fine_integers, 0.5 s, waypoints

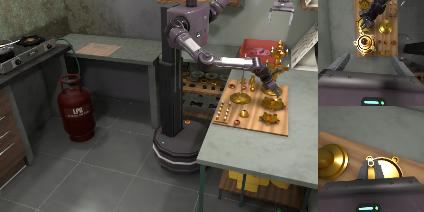R 686 18 857, 46 40 -80, 66 -75 0, 14. L 570 208 1235, 6 -35 -93, -99 -17 0, 110. Base. Camera 1108 -1688 1763, -54 67 -51, 79 61 -4
68572,1759,85739,-25993,-9886,-8803,1447,57035,20757,123490,22040,-18520,4051,11000,0,0,0

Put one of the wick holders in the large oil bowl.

68882,2275,85202,-25895,-9929,-8908,0,56966,20657,123549,22048,-18528,4042,11000,-1,-1,0
